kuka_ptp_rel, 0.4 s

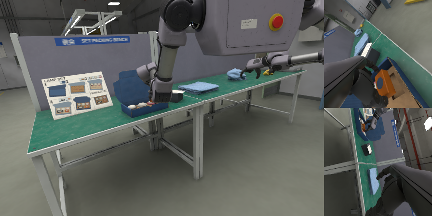R joints -35 62 130 8 -23 0, 436 -360 201, 62 -23 -75, 56 79 23, 56, tips 15 -2 124, 25 95 126, 5 43 74, -11 40 66, -27 37 59. L joints 20 8 91 32 -82 -64, 576 267 81, 22 17 -96, -48 87 4, 40, tips 14 -10 124, 24 -85 126, 5 -45 63, -12 -42 56, -28 -40 51. Torso joints 499. Base. Camera -589 381 410, 93 -13 -33, -16 -98 -7

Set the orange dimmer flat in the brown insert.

R: PTP_REL {A1 0.27, A2 -0.23, A3 0.07, A4 0.63, A5 -0.22, A6 -0.73}
R: GRIP(56.3)
L: PTP_REL {A1 -0.17, A2 -0.59, A3 -4.30, A4 -0.51, A5 3.43, A6 -2.27}
L: GRIP(25.1)
